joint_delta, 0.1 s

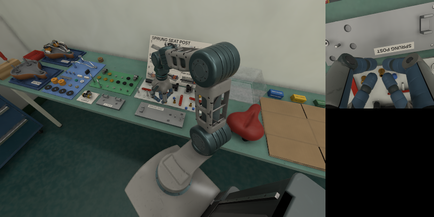R joints 91 -83 11 110 0 59 14, 399 -219 883, -1 0 -100, 92 -39 -1, 20, tips 0 -20 158, 20 0 157, 0 19 157, -19 0 157. Torso joints 501. Camera -4 115 1466, 47 -39 -79, -64 -77 0

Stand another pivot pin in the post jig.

R425555560417500517581501t500499500i501500500m500500500r499500500
